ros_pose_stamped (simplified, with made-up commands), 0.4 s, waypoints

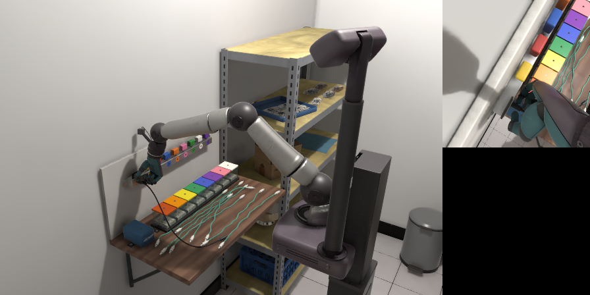R 723 187 1073, 26 70 -67, 7 -71 -70, 8, tips 17 31 107, 18 64 108, 7 43 73, -10 41 63, -22 40 58. Base. Camera -328 1153 1854, 51 -76 -41, -83 -56 0
pose: {position: {x: 0.7230, y: 0.1871, z: 1.0727}, orientation: {x: -0.914, y: 0.017, z: -0.135, w: 0.383}}
gripper: {position: 0.0077}
thumb: {thumb_x: 0.0172, thumb_y: 0.0307, thumb_z: 0.1066}
index: {index_x: 0.0177, index_y: 0.0637, index_z: 0.1075}
middle: {middle_x: 0.0067, middle_y: 0.0431, middle_z: 0.0731}
ring: {ring_x: -0.0099, ring_y: 0.0411, ring_z: 0.0634}
little: {little_x: -0.0218, little_y: 0.0396, little_z: 0.0578}
base: {forward: 0.0000, left: 0.0000, turn_left: 0.000}

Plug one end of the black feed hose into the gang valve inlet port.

pose: {position: {x: 0.7048, y: 0.1854, z: 1.0684}, orientation: {x: -0.915, y: 0.061, z: -0.127, w: 0.378}}
thumb: {thumb_x: 0.0172, thumb_y: 0.0310, thumb_z: 0.1070}
index: {index_x: 0.0179, index_y: 0.0639, index_z: 0.1070}
middle: {middle_x: 0.0066, middle_y: 0.0430, middle_z: 0.0735}
ring: {ring_x: -0.0099, ring_y: 0.0399, ring_z: 0.0657}
little: {little_x: -0.0214, little_y: 0.0393, little_z: 0.0587}
base: {forward: 0.0002, left: -0.0001, turn_left: 0.000}
